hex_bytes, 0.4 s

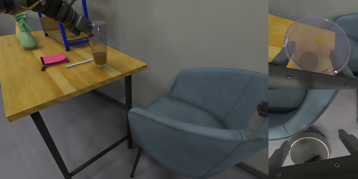R 316 264 196, 4 100 8, 92 0 -39, 110. L -163 163 663, 57 62 53, 68 0 -73, 79. Head 5 34. Camera 1068, 0 56 83, 100 0 0

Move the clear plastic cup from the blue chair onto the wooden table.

8008008008008008000007D780481A8008008005AF800800
